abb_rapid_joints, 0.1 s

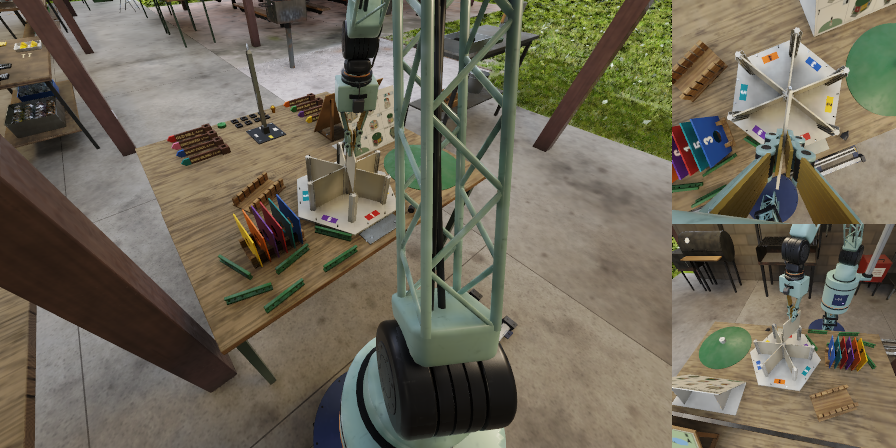R joints 31 31 106 0 39 -1, 671 -389 328, 5 -3 -100, -50 -87 0, 4. Torso joints 160. Base. Camera 43 162 848, 53 -40 -74, -61 -80 0
MoveAbsJ [31.3,31.4,105.7,0.1,39.5,-1.4], vmax, fine, tool0;
g_MoveTo 3.7;
Set_torso [160.4];
Set_base [0.0,0.0,0.0];

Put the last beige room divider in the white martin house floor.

MoveAbsJ [31.3,31.5,106.4,0.1,38.7,-1.4], vmax, fine, tool0;
g_MoveTo 0.0;
